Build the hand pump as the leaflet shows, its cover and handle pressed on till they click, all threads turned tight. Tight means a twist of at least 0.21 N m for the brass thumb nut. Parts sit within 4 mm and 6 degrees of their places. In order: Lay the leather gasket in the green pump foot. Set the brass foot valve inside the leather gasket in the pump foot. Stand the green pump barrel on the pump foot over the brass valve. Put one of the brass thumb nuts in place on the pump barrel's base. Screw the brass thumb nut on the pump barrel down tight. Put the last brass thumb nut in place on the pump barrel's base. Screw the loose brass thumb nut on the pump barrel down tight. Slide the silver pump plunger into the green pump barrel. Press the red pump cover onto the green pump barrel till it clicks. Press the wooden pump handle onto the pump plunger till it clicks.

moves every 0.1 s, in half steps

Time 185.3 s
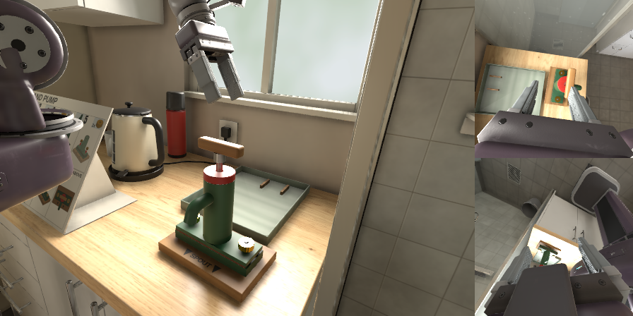C521 R454516238526590535404529497094e392425250 L501516368542586471443500418060e440422347

hold
hold
hold
L499500502
hold
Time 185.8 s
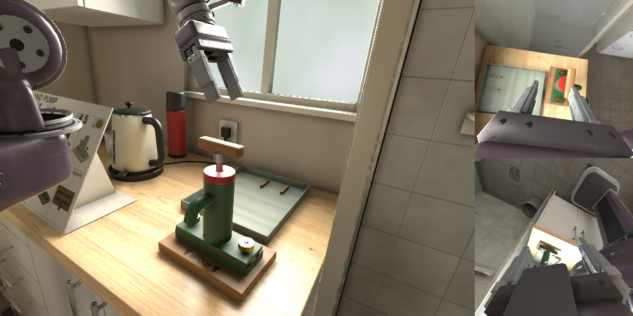C521 R454516238526590535404529497094e392425250 L501516368542586472444500417060e440422347

hold
hold
hold
hold
hold
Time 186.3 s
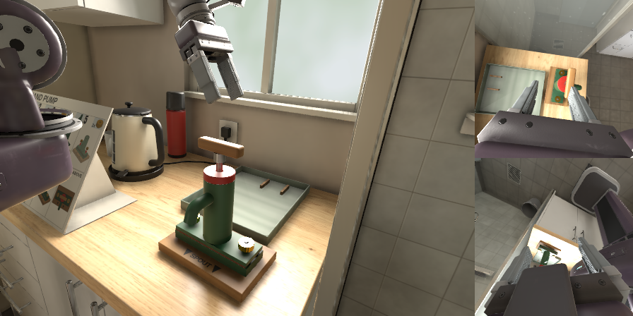C521 R454516238526590535404529497094e392425250 L501516368542586472444500417060e440422347

hold
hold
hold
hold
hold
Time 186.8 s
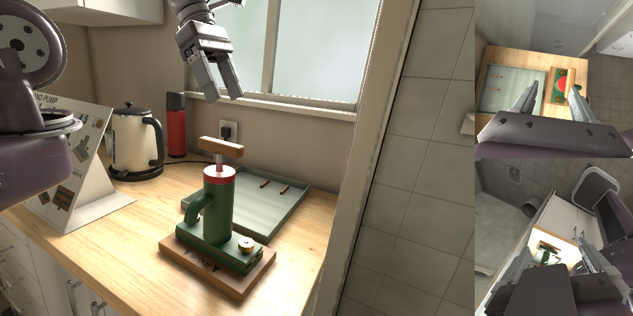C521 R454516238526590535404529497094e392425250 L501516368542586472444500417060e440422347

done
